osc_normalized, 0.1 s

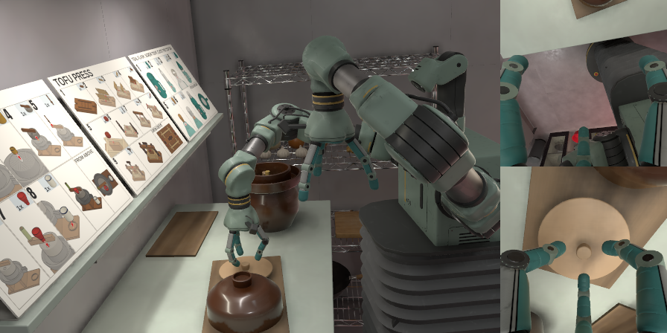R 536 -102 880, 0 0 -100, 99 -17 0, 54, tips 0 -34 146, 30 18 147, -30 18 146. L 343 201 1182, 0 0 -100, 18 -98 0, 142, tips 0 82 147, 71 -41 147, -71 -41 147. Base. Camera 503 1137 1524, 0 -95 -30, -100 3 -8

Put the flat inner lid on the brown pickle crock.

[0.000, 0.000, 0.000, 0.000, 0.000, 0.000, 0.27, 0.000, 0.010, 0.000, -0.015, -0.004, 0.003, 0.010, -0.007, 0.000, 0.000, 0.000, 0.000, 0.000, 0.000, 0.000, -1.00, 0.000, 0.000, 0.000, 0.000, 0.000, 0.000, 0.000, 0.000, 0.000, 0.000, 0.000, 0.000]
